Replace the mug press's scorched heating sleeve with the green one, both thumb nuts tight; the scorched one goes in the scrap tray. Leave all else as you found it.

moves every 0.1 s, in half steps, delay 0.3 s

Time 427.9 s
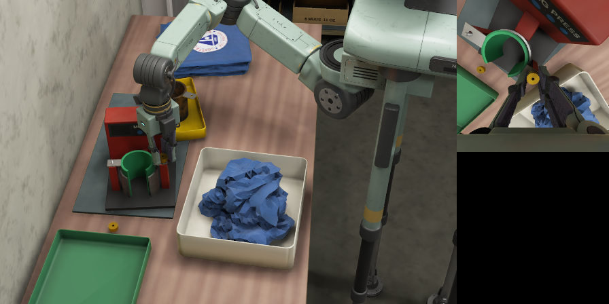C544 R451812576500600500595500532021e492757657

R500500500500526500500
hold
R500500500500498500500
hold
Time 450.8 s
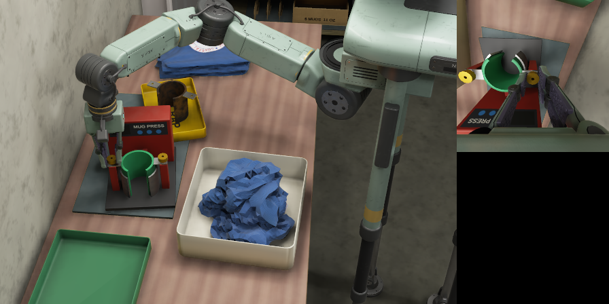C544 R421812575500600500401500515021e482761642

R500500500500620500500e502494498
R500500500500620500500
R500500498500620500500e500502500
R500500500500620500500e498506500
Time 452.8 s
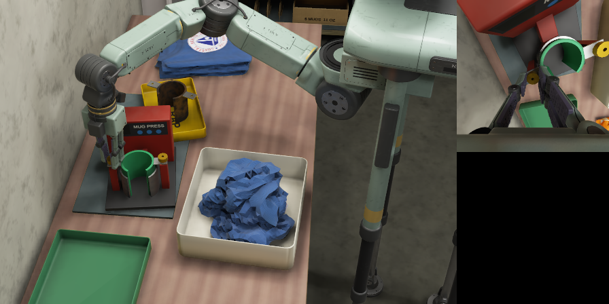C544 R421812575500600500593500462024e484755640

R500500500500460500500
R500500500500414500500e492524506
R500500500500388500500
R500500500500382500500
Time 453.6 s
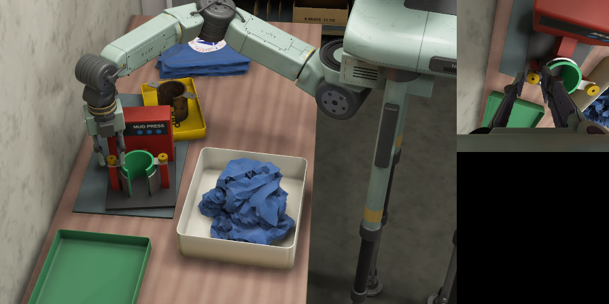C544 R421812575500600500589500546031e481761641

R500500500500378500500
R500500500500380500500
R500500500500378500500
R502500500500380500500
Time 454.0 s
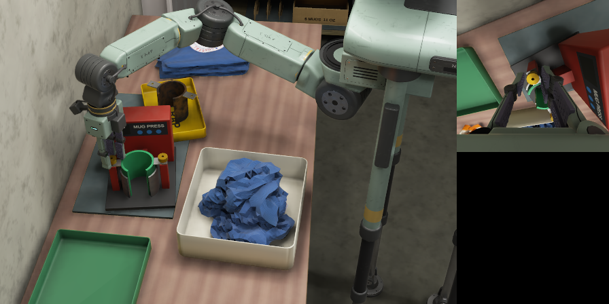C544 R421811575500600500520500598031e480765642

R502502500500378500500
R500500500500378500500
R500500500500378500500
R500500500500378500500e502494500
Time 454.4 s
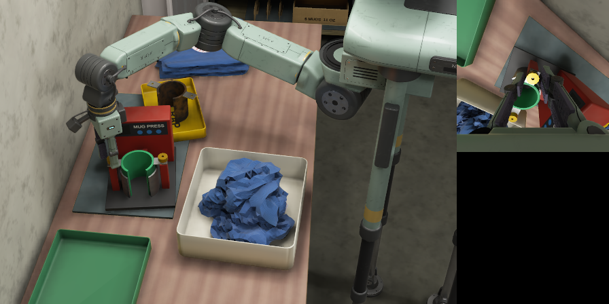C544 R421812575500600500429500570031e479768642

R500500500500380500500
R498498502500382500500
R498500502500378500500
R500502500500378500500e502496502
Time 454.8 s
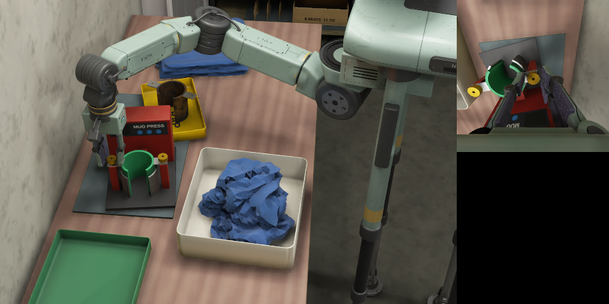C544 R421812575500600500400500499031e479768642

R500500498500380500500e504488502
R500498500500380500500
R500500500500380500500
R500502500500378500500
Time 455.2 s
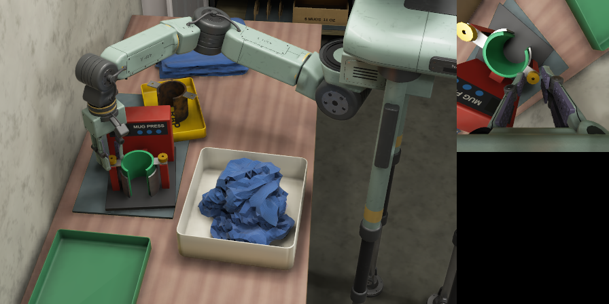C544 R421812575500600500448500415031e479768642

R500500500500380500500
R500500500500382500482
R500500500500418500500
R500500498500466500500
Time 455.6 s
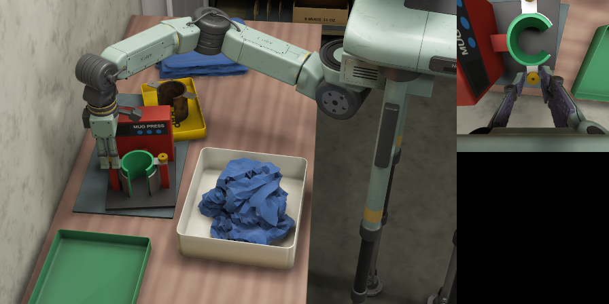C544 R421812575500600500522500402031e479771642

hold
hold
hold
R500500500500504500500
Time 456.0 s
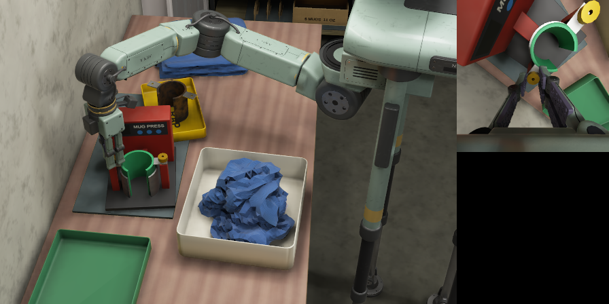C544 R421812575500600500565500424021e478772642

R500500500500538500490
R500500500500584500500
R500500498500608500500
R500500500500612500500
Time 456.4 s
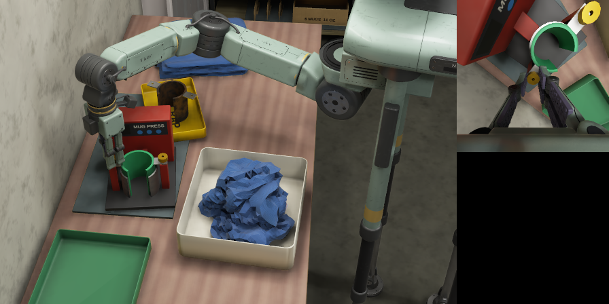C544 R421812575500600500561500421021e479771642

R500500500500614500500
R500500500500616500500
R498500500500614500500
R498500500500616500500
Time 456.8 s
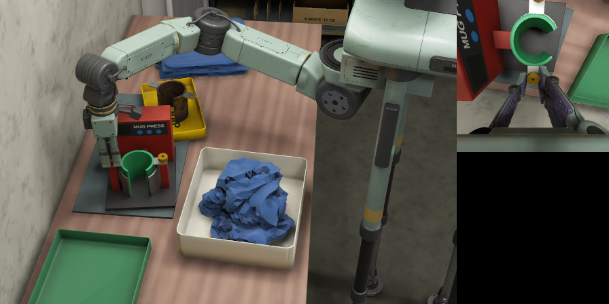C544 R421812575500600500477500403021e479769642

R498500500500618500500
R500500500500616500500
R500500500500614500500
R500500500500616500500
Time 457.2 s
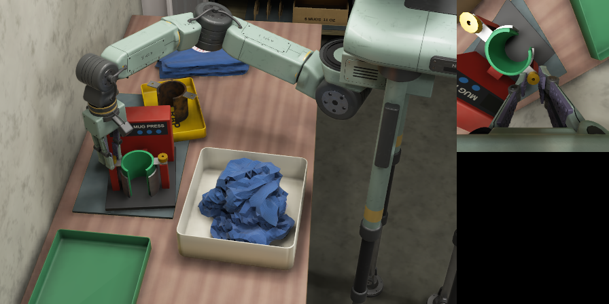C544 R421812575500600500412500453021e480765642

R500500500500614500500
R500500500500616500500
R500500502500616500500
R500500502500616500500
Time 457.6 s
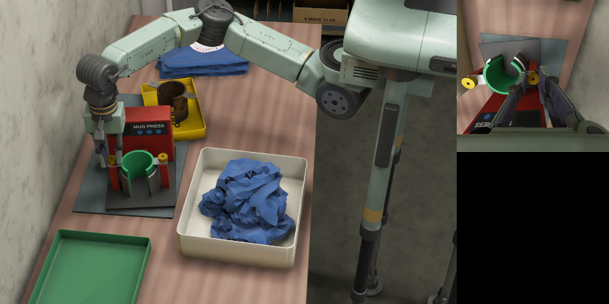C544 R421812575500600500403500524021e481762642

R500500502500618500500
R500500500500614500500e502498500
R500500500498614500500e500506504
R500500500498616500500
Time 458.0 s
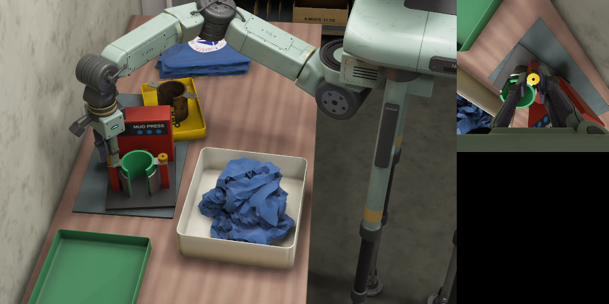C544 R421812575500600500455500589021e483757641

R500500500500616500500e500502502
R502500500498616500500
R502500500498614500500e504494502
R502500500500614500500e500508504
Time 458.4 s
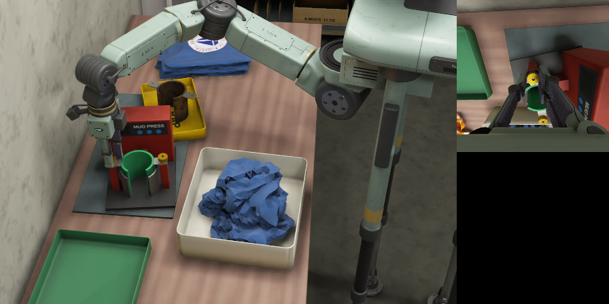C544 R421812575500600500547500588021e483757640

R502500500500596500500
R502500500498576500500
R502500500498566500500
R500500500500564500500e502494500
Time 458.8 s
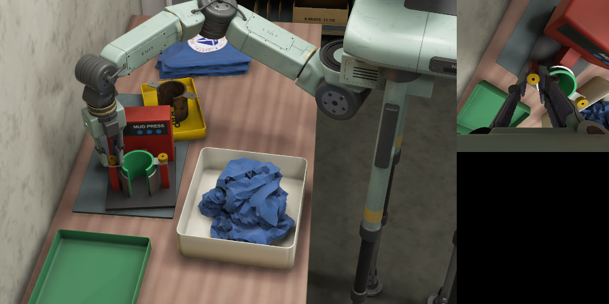C544 R421812575500600500594500534021e483757641

R500500500500562500500
R500500498500560500500
R500500498500542500500
hold
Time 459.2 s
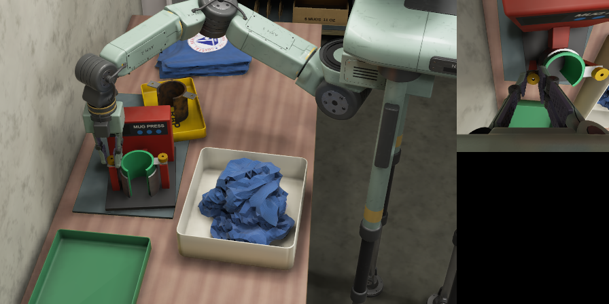C544 R421812575500600500598500480021e483756640

R500500500500498500500
hold
hold
hold
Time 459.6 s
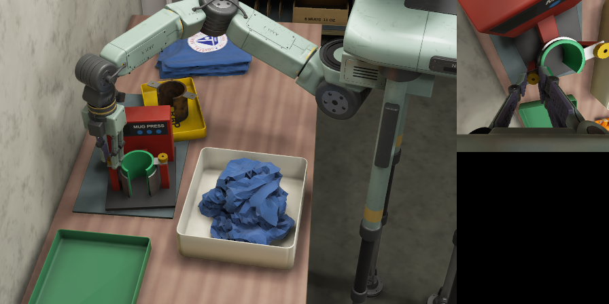C544 R421812575500600500593500463021e484755640

hold
R500500500500498500510
hold
hold
hold
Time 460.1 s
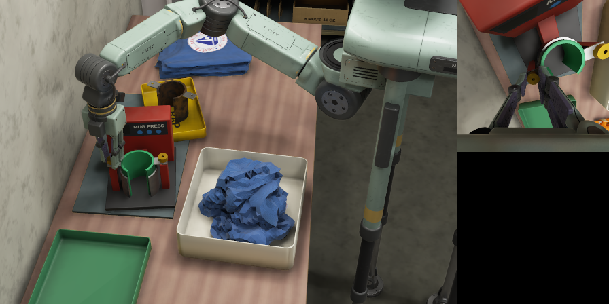C544 R421812575500600500593500464021e484755640

R500500500500494500500
R500500498500456500500
R500500498500412500500
R500500500500388500500
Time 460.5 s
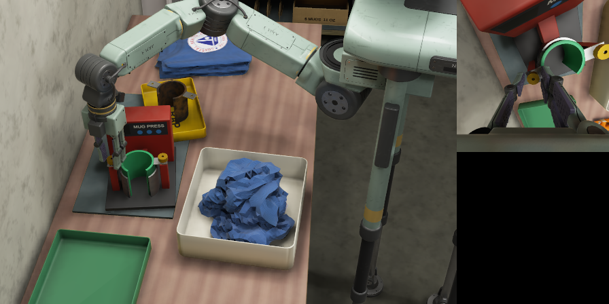C544 R421812575500600500594500465031e484755640

R500500500500386500469
R500502500500424500500
R500500500500472500500
R500500500
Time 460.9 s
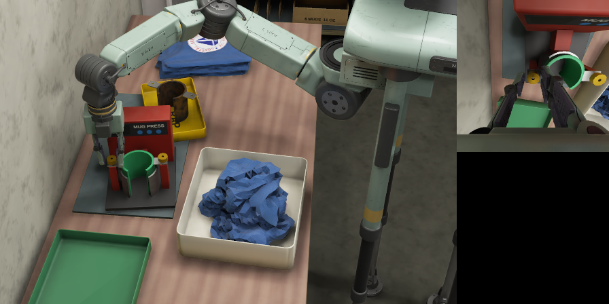C544 R421812575500600500596500529031e482759641

hold
hold
R500500500500504500500
R500500500500530500500
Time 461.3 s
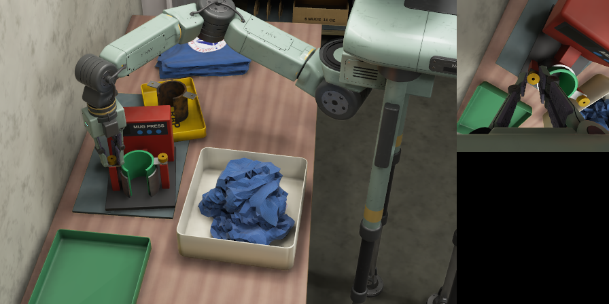C544 R421812575500600500587500549021e482759641

R500500500500558500500
R500500500500558500500
R500500500500540500500
R500500500500522500500
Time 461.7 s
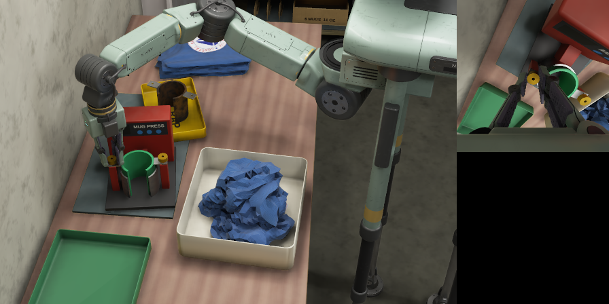C544 R421812575500600500593500537021e482758641

hold
hold
R500500498500502500512
hold
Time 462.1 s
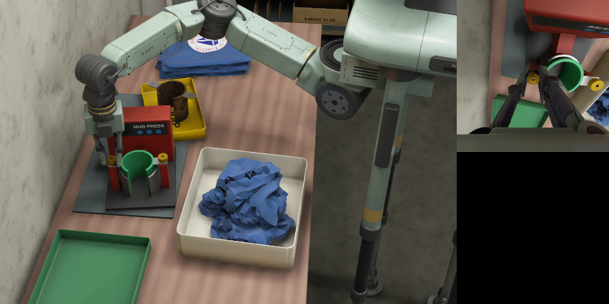C544 R421812575500600500599500514021e483757641

hold
hold
R500496502
R500480502
